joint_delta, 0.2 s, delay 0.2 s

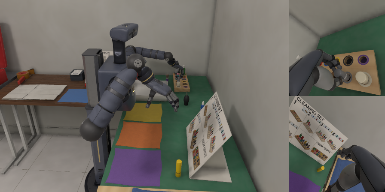R joints 111 99 -53 124 -76 106 -153, 299 -419 356, 0 0 -100, 100 0 0, 96, tips 15 -12 123, 21 106 124, 4 106 125, -13 107 122, -28 104 102. L joints 87 100 -93 110 61 -59 51, 436 560 94, -1 0 -100, -85 -52 1, 17, tips 15 -31 125, 24 -62 126, 6 -62 125, -10 -43 56, -22 -42 50. Torso joints 598. Base. Camera 299 -1293 842, -7 89 -45, 100 8 -1

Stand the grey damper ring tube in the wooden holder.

L495500495500494509505485t500488497i499505499m500508497r500500500l500500500 B500500500
